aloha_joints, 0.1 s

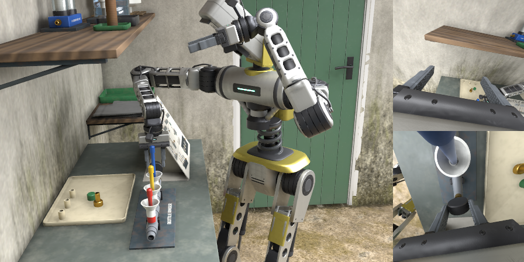R joints 91 70 -107 129 -100 77 7, 327 -260 912, 0 0 -100, 80 -60 0, 47. L joints 89 31 -29 116 -109 85 29, 431 59 1380, 68 -68 -28, -71 -70 -5, 110. Torso joints 438. Base. Camera 1276 879 1529, -68 -66 -32, -69 73 -3
[1.549, 0.535, -0.503, 2.024, -1.896, 1.482, 0.499, 1.00, 1.583, 1.216, -1.866, 2.254, -1.750, 1.347, 0.127, 0.43, 0.438, 0.000, 0.000, 0.000]

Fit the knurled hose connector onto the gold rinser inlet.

[1.549, 0.533, -0.501, 2.023, -1.897, 1.484, 0.498, 1.00, 1.586, 1.216, -1.869, 2.254, -1.750, 1.347, 0.607, 0.34, 0.438, 0.000, 0.000, 0.000]
